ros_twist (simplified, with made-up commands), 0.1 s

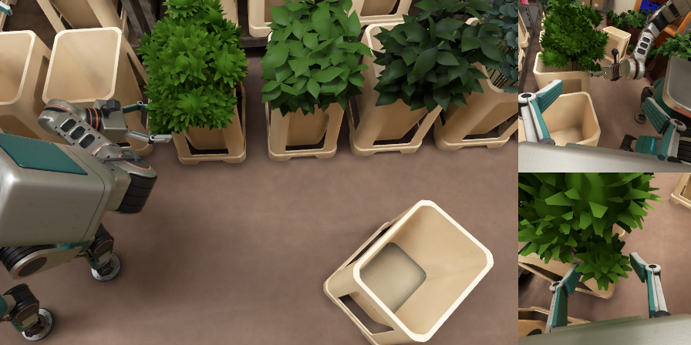R 546 -58 334, 74 -26 -62, -34 -94 -1, 95. L 359 261 583, 38 -82 -42, -91 -42 0, 144. Camera 399 -673 1237, 25 31 -92, 73 -68 -3

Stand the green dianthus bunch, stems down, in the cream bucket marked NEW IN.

right_twist: {linear: {x: -0.028, y: 0.016, z: 0.062}, angular: {x: 0.02, y: 0.09, z: -0.03}}
right_gripper: {position: 0.078}
left_twist: {linear: {x: 0.000, y: 0.000, z: 0.000}, angular: {x: 0.00, y: 0.00, z: 0.00}}
left_gripper: {position: 0.144}
